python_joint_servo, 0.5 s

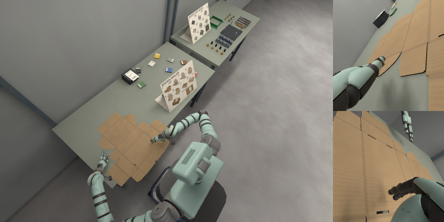R joints 42 60 -47 136 67 -81 55, 391 -129 821, 0 -5 -100, 70 71 -4, 81, tips 13 -11 103, 18 90 104, 3 90 105. L joints 42 56 -31 90 92 -57 -5, 581 252 802, 10 -9 -99, -72 69 -13, 25, tips 47 -87 62, 22 -121 81, 4 -129 86. Torso joints 193. Base. Camera 203 233 2045, 22 -44 -87, -78 -61 11
right.servo_j([0.731, 1.042, -0.813, 2.380, 1.167, -1.420, 0.954])
right.gripper.move(0.081)
right.move_thumb(0.013, -0.011, 0.103)
right.move_index(0.018, 0.090, 0.104)
right.move_middle(0.003, 0.090, 0.105)
left.servo_j([0.726, 0.982, -0.534, 1.575, 1.601, -1.003, -0.084])
left.gripper.move(0.025)
left.move_thumb(0.047, -0.087, 0.062)
left.move_index(0.022, -0.121, 0.081)
left.move_middle(0.004, -0.129, 0.086)
torso.move(0.193)
base.move(0.000, 0.000, 0.000)

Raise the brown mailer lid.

right.servo_j([0.816, 0.945, -0.905, 2.346, 1.239, -1.332, 0.616])
right.move_thumb(0.013, -0.010, 0.103)
left.servo_j([0.722, 0.896, -0.435, 1.342, 1.892, -1.040, -0.612])
left.move_index(0.022, -0.120, 0.082)
left.move_middle(0.004, -0.128, 0.086)
